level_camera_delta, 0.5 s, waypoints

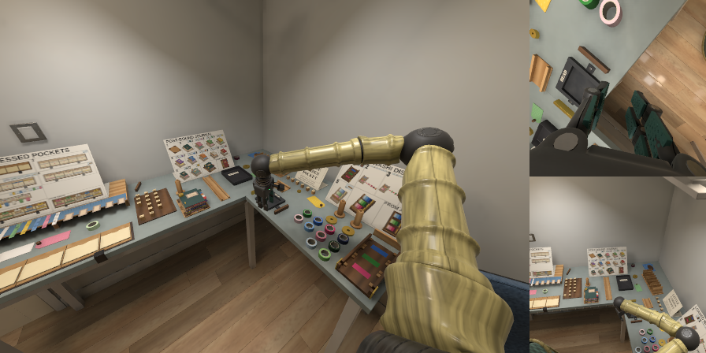R 5 515 653, 6 96 28, -52 28 -81, 40. Base. Head -29 30. Camera 633, 0 50 87, 100 0 0

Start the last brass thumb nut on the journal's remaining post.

R635495659484468496500 B500500500
